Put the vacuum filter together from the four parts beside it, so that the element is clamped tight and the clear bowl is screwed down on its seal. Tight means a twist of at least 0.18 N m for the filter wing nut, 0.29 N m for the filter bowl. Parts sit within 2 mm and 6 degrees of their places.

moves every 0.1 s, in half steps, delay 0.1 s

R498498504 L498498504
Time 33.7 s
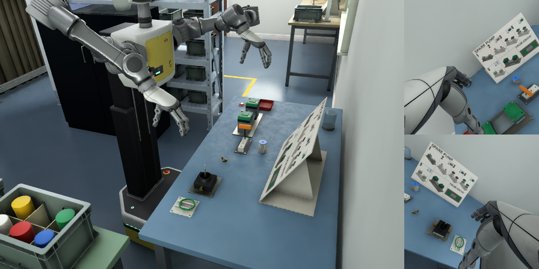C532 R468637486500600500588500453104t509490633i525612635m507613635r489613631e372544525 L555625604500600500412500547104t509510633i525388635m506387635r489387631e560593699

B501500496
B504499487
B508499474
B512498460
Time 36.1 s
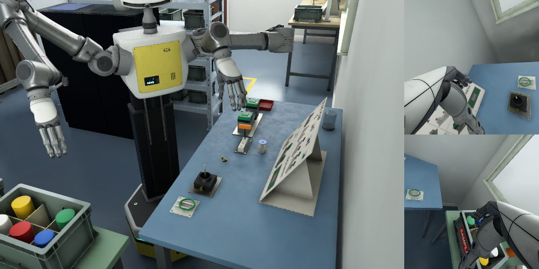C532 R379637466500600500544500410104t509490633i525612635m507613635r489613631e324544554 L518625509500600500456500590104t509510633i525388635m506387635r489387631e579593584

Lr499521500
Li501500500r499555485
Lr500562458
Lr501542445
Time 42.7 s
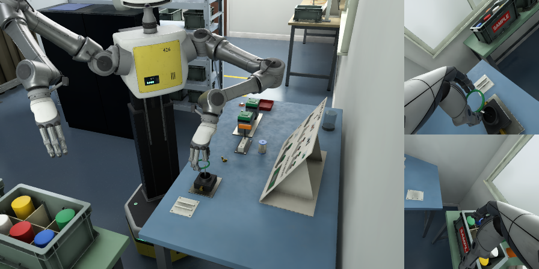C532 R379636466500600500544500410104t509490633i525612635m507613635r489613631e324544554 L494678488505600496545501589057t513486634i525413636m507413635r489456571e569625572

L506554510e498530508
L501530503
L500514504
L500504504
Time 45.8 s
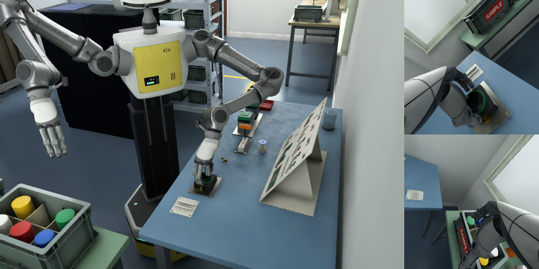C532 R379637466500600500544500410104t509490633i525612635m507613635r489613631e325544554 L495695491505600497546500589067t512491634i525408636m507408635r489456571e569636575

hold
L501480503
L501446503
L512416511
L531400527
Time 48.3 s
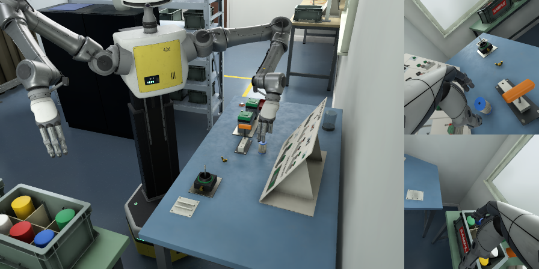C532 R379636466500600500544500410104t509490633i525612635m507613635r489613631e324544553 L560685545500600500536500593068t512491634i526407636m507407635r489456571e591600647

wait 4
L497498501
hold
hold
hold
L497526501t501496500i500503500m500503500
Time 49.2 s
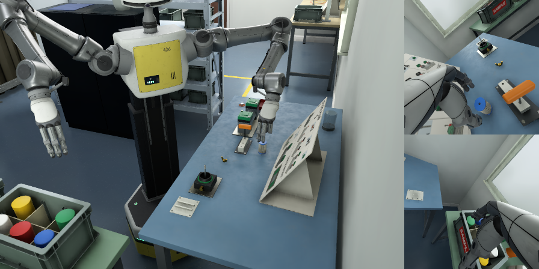C532 R379637466500600500544500410104t509490633i525612635m507613635r489613631e324544553 L560685545500600500536500593068t512491634i526407636m507407635r489456571e591600647

L497550501t501495500i500506500m500505500
L499554502t501495500i500504500m500505500
L501542503t501496500i500504500m500505500
L499528502500500500500t501496500i500504500m500505500
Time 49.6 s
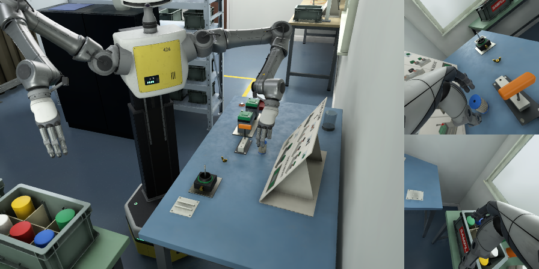C532 R379637466500600500544500410104t509490633i525612635m507613635r489613631e324544553 L560693545500600500536500593059t512487634i526412636m507411635r489456571e591605645

L499516502t500501500i500500499m500501500
L497506501t500495499i500503499m500503499r500500499
Lt500499500i500502500m500501500r500501500
Lt500497500i500501500m500502500
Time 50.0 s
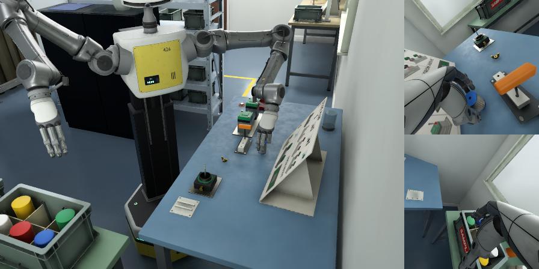C532 R379637466500600500544500410104t509490633i525612635m507613635r489613631e324544553 L560697545500600500536500593053t513484634i525414635m507415635r489456571e591608644

Lt500491499i500504500m500505499r500500498
Lt500499500i500501500m500501500r501500500
Lt500498500i500504500m500503500
Lt500497501i500506501m500505501
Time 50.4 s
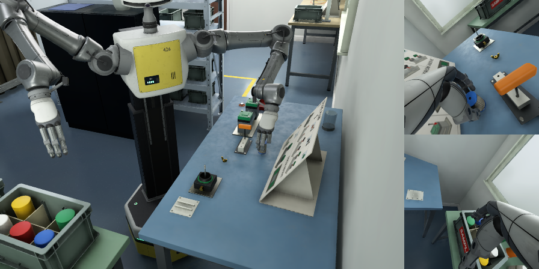C532 R379637466500600500544500410104t509490633i525612635m507613635r489613631e324544553 L560697545500600500536500593043t514477633i525418635m507419634r489457570e591609644

Lt501492500i500509500m500509500r500500501
Lt501494500i500507500m500506500
Lt500496499i500502499m500502499r500500499
L499494502t500494499i500502499m500502499r500500497
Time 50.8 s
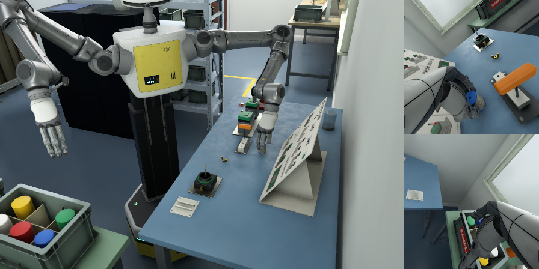C532 R379637466500600500544500410104t509490633i525612635m507613635r489613631e324544553 L560697545500600500536500593032t515474634i526426635m507426635r490457571e591609644

L499464502t500494499
L496428500t500494499m500504499r500500497
L483394489500502500500t500494499i499503500r500500497
L465380475500504500500t500494499r500500497
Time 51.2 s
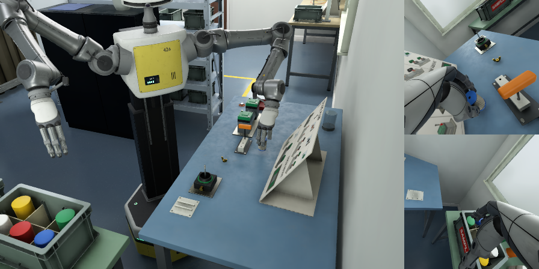C532 R380637466500600500544500410104t509490633i525612635m507613635r489613631e324544553 L560690545500600500536500593030t515472634i526426635m507425635r490457568e591604645

L441390454500506500500t500494499r500500497
L418414436t500494499r500499497e506494427
L402448420502504501500e505518390
L394474414500506500500
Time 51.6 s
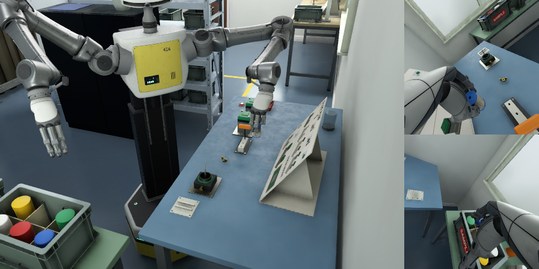C532 R379636466500600500544500410104t509490633i525612635m507613635r489613631e324544553 L548669536500600500539500592030t515472634i525427635m507426635r490456564e591597638

L391490410500506500500t500495499r499499499
L388494411498506499500t500496499i500502499
L387496413t500495499r500499500
L387496413497504501500t500494499e452532361
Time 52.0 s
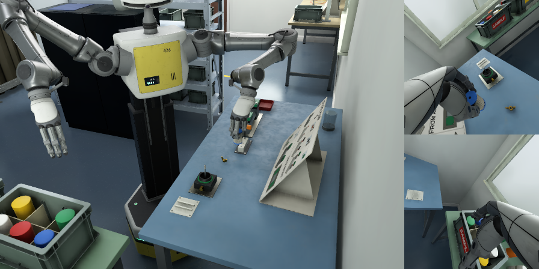C532 R380637466500600500544500410104t509490633i525612635m507613635r489613631e325544554 L526665517500600501543499590030t515473634i525427635m507426635r489455563e590606610

L390500412497504501500t500493499i500502500e443524367
L395504415497504501500t500493499r500500499
L416514432497504501500t500493499
L442520455t500494498
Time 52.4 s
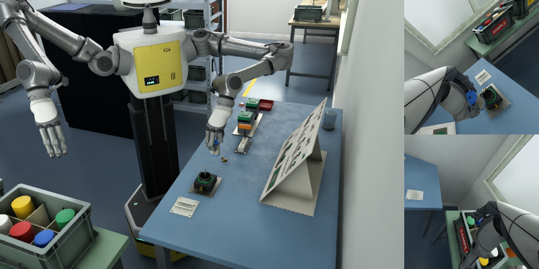C532 R379637466500600500544500410104t509490633i525612635m507613635r489613631e325544554 L503666498500600501545499589030t515472634i526427635m507426635r489455563e579611582

L474520480t500494498i500503499
L495516497t500494498
L503510504t499494499r500499500
Lt499494499
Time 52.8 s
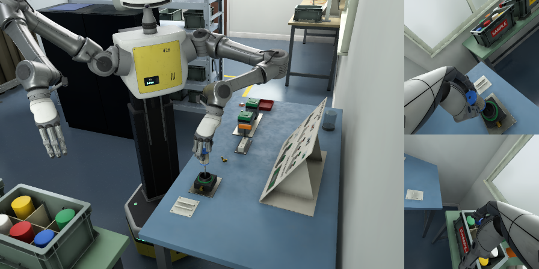C532 R379637466500600500544500410104t509490633i525612635m507613635r489613631e325544554 L495670491500600500546500589030t515472634i526427635m507426635r489455562e573616574

L502502501t499495499i499502500
Lt499496499i499501500r500501501
Lt499496500m500503500
Lt499496500r500501502
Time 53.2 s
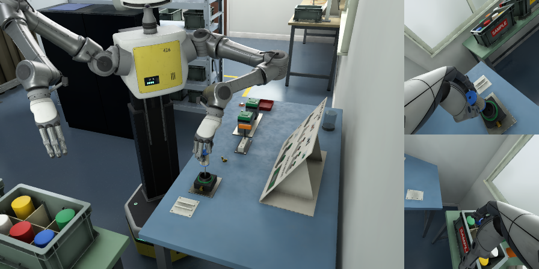C532 R379637466500600500544500410104t509490633i525612635m507613635r489613631e325544554 L495671491500600500546500589030t515473634i525427635m507426635r489454562e573616574

Lt499495500
Lt499495499
Lt499495499
Lt499495499
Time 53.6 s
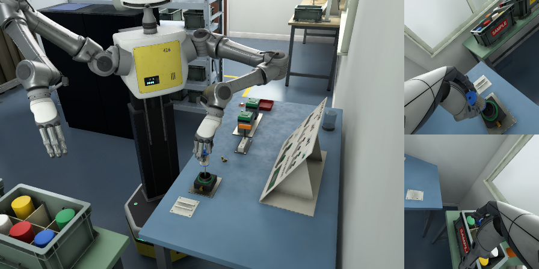C532 R379637466500600500544500410104t509490633i525612635m507613635r489613631e325544554 L495671491500600500546500589030t515473634i525427635m507426636r489455564e573616574

Lt499495499
Lt499495499
L502498505t499495499
Lt499495499
L503498504t499495499
Lt499495499
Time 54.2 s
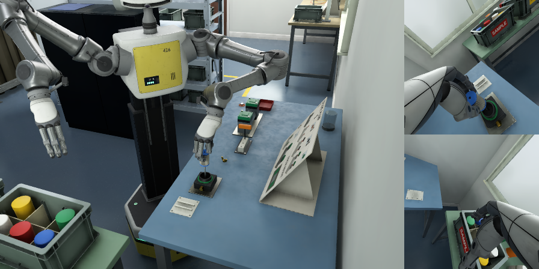C532 R379637466500600500544500410104t509490633i525612635m507613635r489613631e325544554 L496671491500600500546500589030t515473634i525427635m507426636r489455564e573617574

Lt499495499m500503499
Lt499495499
L501500503t499495499i500501500
L501502503500500496500t499495499
L501504503498500495500t499495499
L499506502t499495499
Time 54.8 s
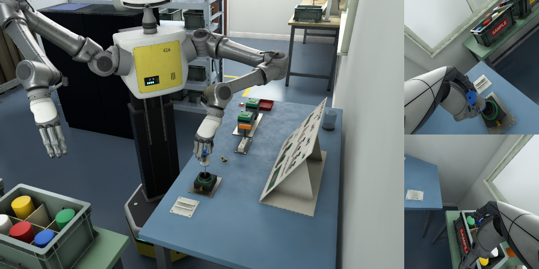C532 R379637466500600500544500410104t509490633i525612635m507613635r489613631e325544554 L496671491501600500546500589031t515473634i525426635m507426636r489455564e573616574

L501514503t499495499
L501522503t499495499i500502500
L501534503t499495499
L501548503t499495499
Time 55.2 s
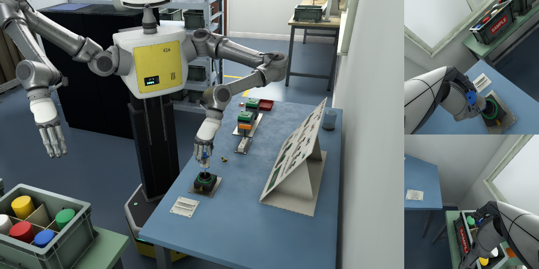C532 R379637466500600500544500410104t509490633i525612635m507613635r489613631e325544554 L496674491502600499546500589030t515473634i525427635m507426636r489455564e572619574

L501554503t499494498
L501550503t499494498r500500499
L501540503t499495498
L501526503t499495499i500502499
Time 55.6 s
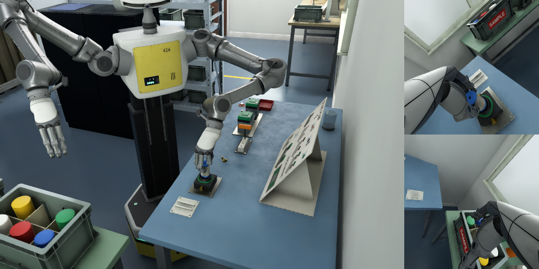C532 R379637466500600500544500410104t509490633i525612635m507613635r489613631e325544554 L496685491502600500546499589030t515472634i526427636m507426636r489455564e571626574

L503512504t499495499
Lt499495499
Lt499495499
L501498503t499495500
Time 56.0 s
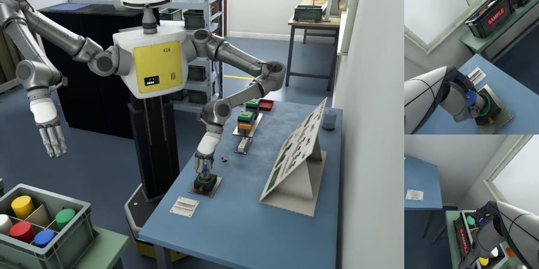C532 R379637466500600500544500410104t509490633i525612635m507613635r489613631e325544554 L496688491502600499546500589030t515473634i526427635m507426636r489455563e571629575

Lt499495500
Lt499497499i500501500m500502499
Lt500500499i500499500m500501500
L501496503t500501499m500499500
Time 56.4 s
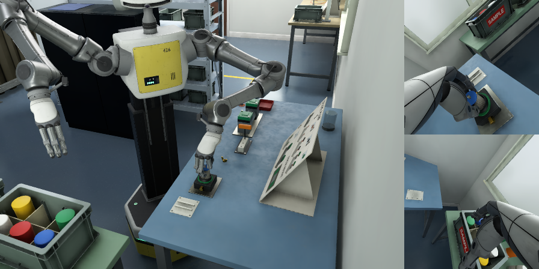C532 R379637466500600500544500410104t509490633i525612635m507613635r489613631e325544554 L496688491502600499546500589031t515473634i526427635m507426635r489455563e571629575

Li500499500
Lt500501500i500499500m500499500
Lt500501500i500498500m500498500
L501490503t499505500i500495500m500495500
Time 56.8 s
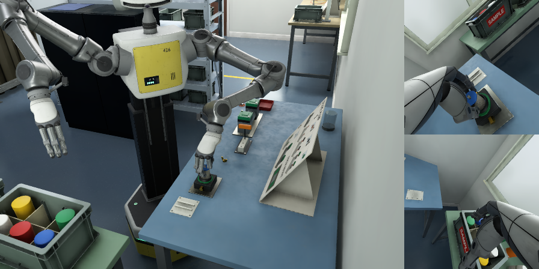C532 R379637466500600500544500410104t509490633i525612635m507613635r489613631e325544554 L496688491502600499546500589033t515474634i526425635m507424636r489455563e571629575

L501480503t499506500i500493500m500493500r500501504
L501462503r500501506e505470496
L501442503r500501506e507454495
L500444504r500500504
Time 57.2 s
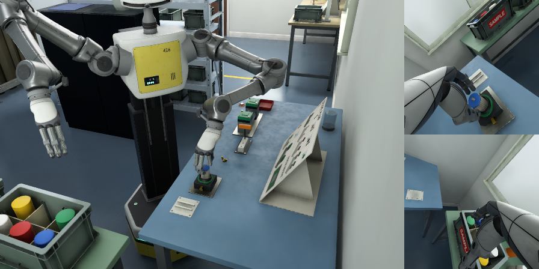C532 R379637466500600500544500410104t509490633i525612635m507613635r489613631e325544554 L496683491502600499546500589046t514480634i526418635m507417636r489456568e571626574

L501468503r500500502
hold
Lr500500501
hold
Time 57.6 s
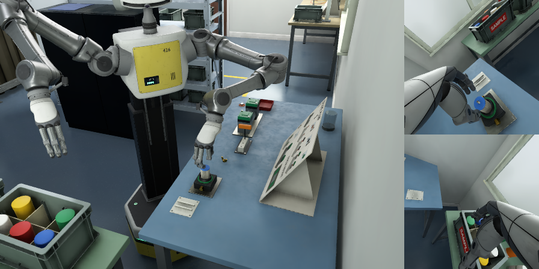C532 R379637466500600500544500410104t509490633i525612635m507613635r489613631e325544554 L496677491502600499546500589047t514480634i526418635m507417636r489456571e572621574

Lt500502501i499498501m500501499
Lt499508502i498491502m499511495
Lt497517502i495481502m499525479
Lt497523500i493476499m500532459
Lt497520498i494481497m501522456
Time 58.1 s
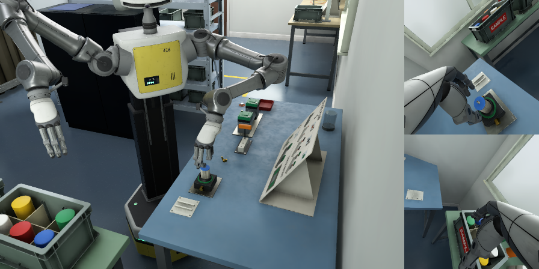C532 R379637466500600500544500410104t509490633i525612635m507613635r489613631e325544554 L496677491502600499546500589055t512490636i524407638m506431627r489456571e572621574

Lt498512497i495490497m501508474
Lm501503490
Lm500500494
Lt500501500
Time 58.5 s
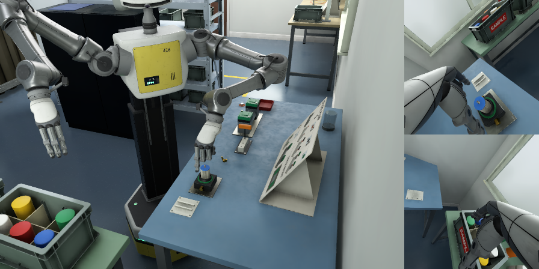C532 R379637466500600500544500410104t509490633i525612635m507613635r489613631e325544554 L496677491502600499546500589073t509509633i516388634m507453585r489456571e572621574

L507492517500502500500t501494501i500504501
L520480540500506500500t502490501i500507501
L539476569500512500500t502488501i500509501
L555482598501520503500t502489500i500510500
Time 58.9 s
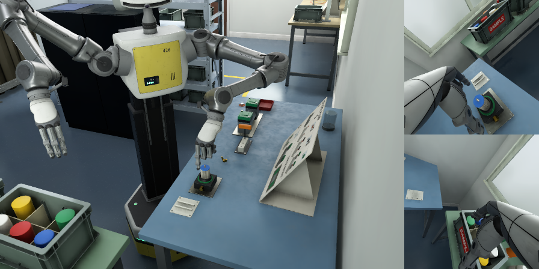C532 R379637465500600500544500410104t509490633i525612635m507613635r489613631e325544554 L497675494502600499548499588065t510504634i516392635m507453580r489456571e575619577

L566498617501526503500t502490497i500510500
L567512622501528503500t502490493i500510496
L560538610504528502500t503490491i500510493
L549572588504526502500t502490491i500510490e524496580
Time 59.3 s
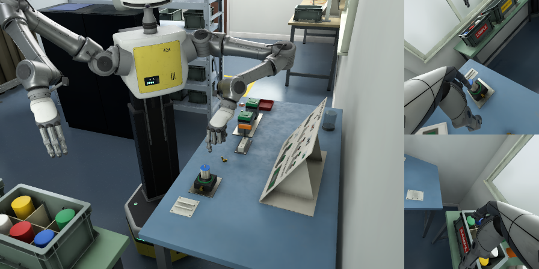C532 R379636466500600500544500410104t509490633i525612635m507613635r489613631e325544554 L510674516501600498562501579044t512489631i516406635m507453580r489456571e587613599

L532584559504520502500t502490495i500509492
L516572531504512502500t502492498i501509496
L505546512t501494499i501509498
L500524504i501506500
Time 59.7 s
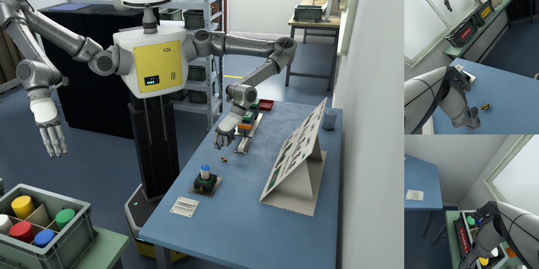C532 R379637466500600500544500410104t509490633i525612635m507613635r489613631e324544554 L517689529500600500572501569025t515477623i517420624m507453580r489456571e590615611

L501510503t500498500i500505500
L499504502t500497500i500503500
L499502502t499503500i500504499
Lt500497499i501508498m500500498r500500498
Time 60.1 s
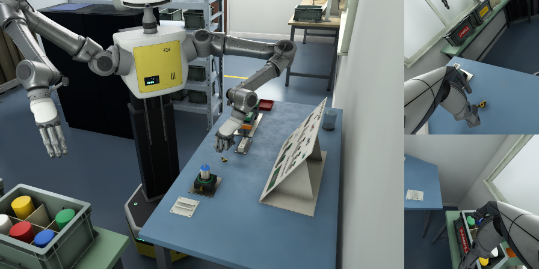C532 R379637466500600500544500410104t509490633i525612635m507613635r489613631e324544554 L517693529500600500573500569018t516473622i517427624m507453580r489456571e590618611

Lt500497500i500501500m500500501r500501500
Lt500495499i500502499m500501500
Lt500498501i499497501m500500501r500500501
hold
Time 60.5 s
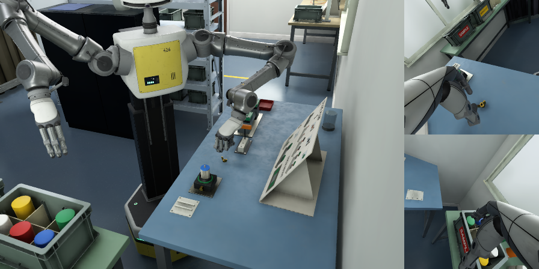C532 R379637466500600500544500410104t509490633i525612635m507613635r489613631e324544554 L517693529500600500573500569012t516470622i518431623m507453580r489457571e589618611

hold
Li500499500
hold
L501514503498502499500
L499542502498506499500
L499560502
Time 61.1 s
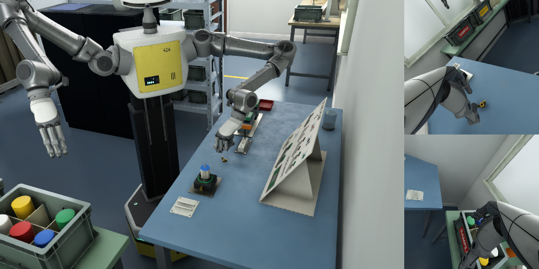C532 R379637466500600500544500410104t509490633i525612635m507613635r489613631e324544554 L517694529500600500573500568013t516470623i518428624m507453580r489457571e589619611

L499560502
L501546503
L500528504
L501514503
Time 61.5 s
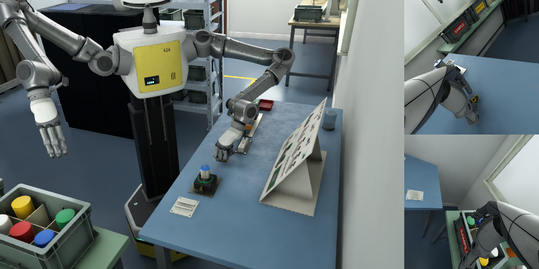C532 R379637466500600500544500410104t509490633i525612635m507613635r489613631e324544554 L517706529500600500575500567013t516470623i518428624m507453580r489457571e588626610

hold
hold
Lt500500499
hold
Lt501496500i500503501
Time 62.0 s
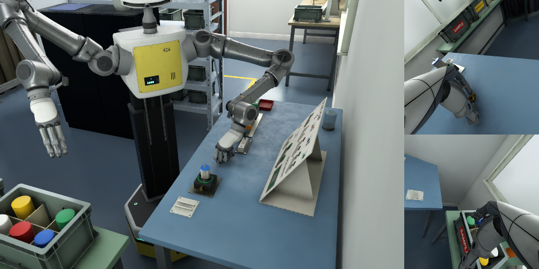C532 R379637466500600500544500410104t509490633i525612635m507613635r489613631e324544554 L517708529500600500574500567013t516470622i518428623m507453580r489457571e588628610

Li500504500
Lt501496500i501505500
Lt501495500i501505500
Lt501495500i501504500
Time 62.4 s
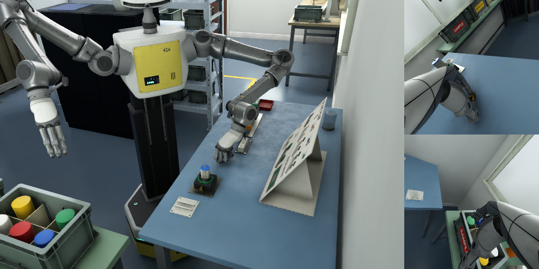C532 R379637466500600500544500410104t509490633i525612635m507613635r489613631e324544554 L517708529500600499574500567007t517466622i519433623m507453580r489457571e588628610

Lt501495500i500504500
Lt500498500i500504500
Lt500498499i500502499r500500499
Lt500495498i500504498m500500497r500500497
